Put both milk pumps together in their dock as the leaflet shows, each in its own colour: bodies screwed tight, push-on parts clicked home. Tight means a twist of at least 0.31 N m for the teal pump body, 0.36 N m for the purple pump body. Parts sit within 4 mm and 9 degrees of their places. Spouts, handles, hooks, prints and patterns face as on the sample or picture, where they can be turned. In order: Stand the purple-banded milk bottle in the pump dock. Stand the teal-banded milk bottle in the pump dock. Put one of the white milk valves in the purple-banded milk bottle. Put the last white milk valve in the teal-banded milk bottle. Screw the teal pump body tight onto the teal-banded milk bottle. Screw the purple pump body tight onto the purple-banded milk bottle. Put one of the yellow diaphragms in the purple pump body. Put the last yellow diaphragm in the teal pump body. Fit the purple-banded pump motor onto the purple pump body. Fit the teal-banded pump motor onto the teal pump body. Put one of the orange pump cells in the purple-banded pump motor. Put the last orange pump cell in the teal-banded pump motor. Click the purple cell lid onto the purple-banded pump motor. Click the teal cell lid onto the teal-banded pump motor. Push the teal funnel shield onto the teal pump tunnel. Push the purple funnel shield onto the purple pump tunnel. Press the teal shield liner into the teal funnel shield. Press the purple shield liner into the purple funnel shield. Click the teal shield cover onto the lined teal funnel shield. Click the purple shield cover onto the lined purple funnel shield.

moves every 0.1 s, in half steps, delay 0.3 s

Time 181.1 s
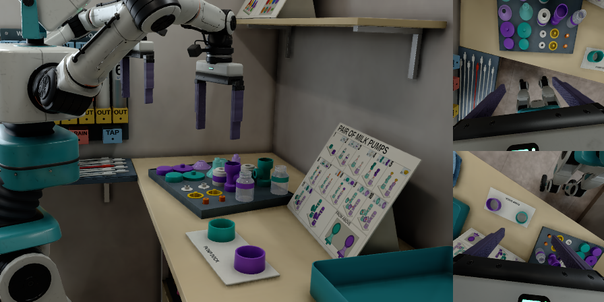C514 R495564547500600500436500577128e466490479 L432555616500600500564500423128e374500662

hold
B499500497
B496500488
B491500475
R499500496 B486500463
L499498496 B483501453
B480501444
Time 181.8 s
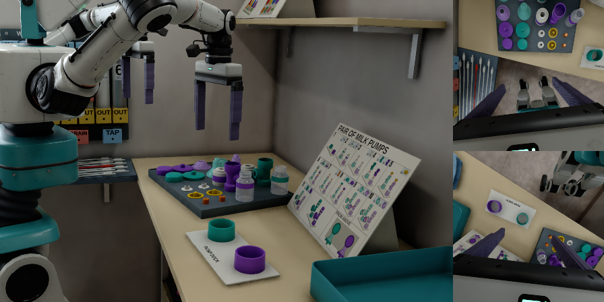C514 R494564544500600500438500578128e464490477 L432555614500600500562500422128e375500662

L500500500 B477501436
R499500498 B474502430
L500500497 B473502426
B473502424
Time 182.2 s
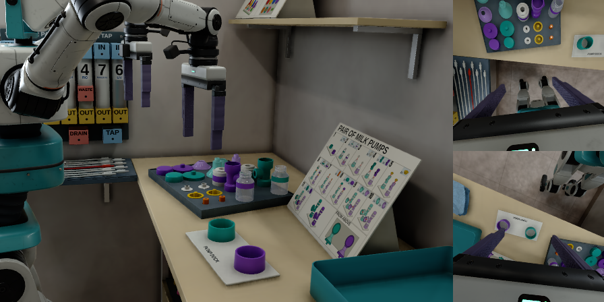C514 R485564519500600500450500587128e447490459 L435555598500600500550500413128e385500655

B473502425
R500500500 B474502427
B475502431
B477501437
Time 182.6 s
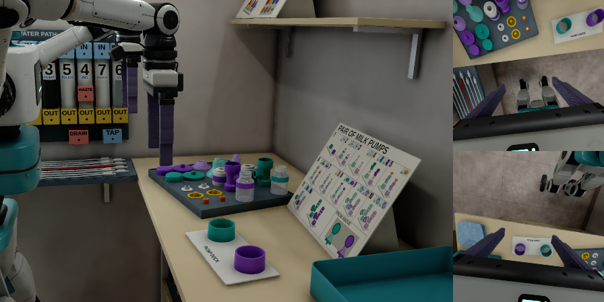C514 R464564486500600500471500596128e415490436 L434555573500600500529500404128e398500641

B480501445
B484501454
B488501465
R502500503 L501500504 B492500477
